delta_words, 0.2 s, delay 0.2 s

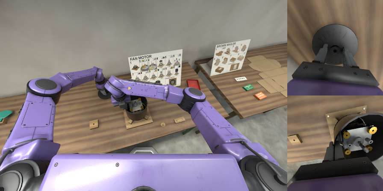R -116 559 273, 3 100 -1, 96 -2 27, 7. L -318 699 492, -1 100 0, -26 0 -97, 48. Base. Head 0 57. Camera 720, 0 84 54, 100 0 0

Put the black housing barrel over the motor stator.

R down 7 away 2 tipaway 0 close 7 L right 0 B500500500 E500499
